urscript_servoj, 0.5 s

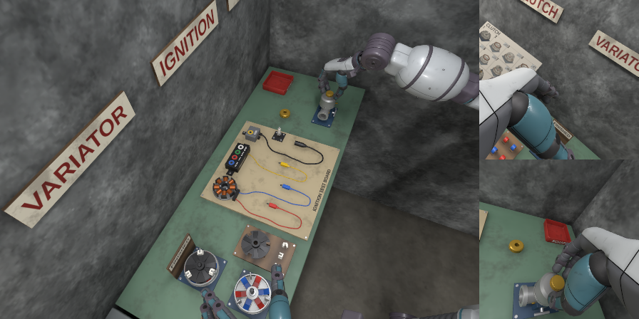R joints -19 52 43 106 41 -73 34, 421 -779 133, 1 2 -100, 71 -70 0, 35, tips 21 30 153, 34 86 155, 9 85 154. L joints 26 17 -25 138 5 -76 91, 597 5 315, 47 -75 -47, -86 -52 -3, 119, tips 21 13 152, 30 -130 154, 6 -130 154. Torso joints 553. Base. Camera 537 133 921, 17 -56 -81, -98 -20 -7
servoj([-0.3363, 0.9042, 0.7529, 1.8499, 0.7122, -1.2691, 0.5954]) # right
rq_move(181) # right
set_thumb([0.021, 0.030, 0.153]) # right
set_index([0.034, 0.086, 0.155]) # right
set_middle([0.009, 0.085, 0.154]) # right
servoj([0.4509, 0.2989, -0.4294, 2.4011, 0.0904, -1.3191, 1.5895]) # left
rq_move(0) # left
set_thumb([0.021, 0.013, 0.152]) # left
set_index([0.030, -0.130, 0.154]) # left
set_middle([0.006, -0.130, 0.154]) # left
set_torso([0.553])
set_base([0.000, 0.000, 0.0000])

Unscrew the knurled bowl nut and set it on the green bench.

servoj([-0.1069, 0.9103, 0.5410, 1.8523, 0.3571, -1.7107, 1.2538]) # right
rq_move(215) # right
set_thumb([0.022, 0.037, 0.153]) # right
set_index([0.033, 0.076, 0.155]) # right
set_middle([0.009, 0.076, 0.154]) # right
servoj([0.4502, 0.2992, -0.4293, 2.4030, 0.0904, -1.3193, 1.5896]) # left
set_base([0.000, 0.000, 0.0001])
